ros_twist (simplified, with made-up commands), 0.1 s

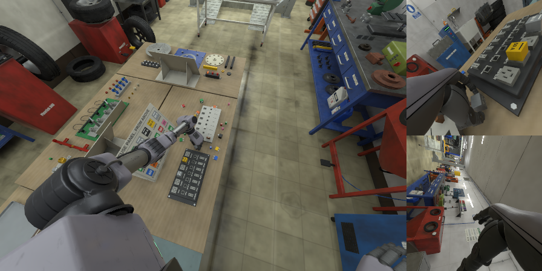R 508 -376 1269, 72 -62 -30, 67 53 52, 96, tips 15 -12 123, 26 105 124, 5 106 125, -16 106 122, -40 102 103. L 422 401 862, 0 -3 -100, -18 98 -3, 23, tips 15 -20 124, 23 -72 126, 5 -44 74, -11 -40 66, -27 -38 60. Base. Camera 201 51 1763, 31 38 -87, 78 -63 0

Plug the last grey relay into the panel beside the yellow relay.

right_twist: {linear: {x: 0.000, y: 0.000, z: 0.000}, angular: {x: 0.00, y: 0.00, z: 0.00}}
right_gripper: {position: 0.096}
right_thumb: {thumb_x: 0.000, thumb_y: 0.000, thumb_z: 0.000}
right_index: {index_x: 0.000, index_y: 0.000, index_z: 0.000}
right_middle: {middle_x: 0.000, middle_y: 0.000, middle_z: 0.000}
right_ring: {ring_x: 0.000, ring_y: 0.000, ring_z: 0.000}
right_little: {little_x: 0.000, little_y: 0.000, little_z: 0.000}
left_twist: {linear: {x: 0.004, y: -0.006, z: -0.005}, angular: {x: 0.00, y: 0.00, z: 0.00}}
left_gripper: {position: 0.023}
left_thumb: {thumb_x: 0.000, thumb_y: 0.000, thumb_z: 0.000}
left_index: {index_x: 0.000, index_y: 0.000, index_z: 0.000}
left_middle: {middle_x: 0.000, middle_y: 0.000, middle_z: 0.000}
left_ring: {ring_x: 0.000, ring_y: 0.000, ring_z: 0.000}
left_little: {little_x: 0.000, little_y: 0.000, little_z: 0.000}
cmd_vel: {linear: {x: 0.000, y: 0.000}, angular: {z: 0.00}}
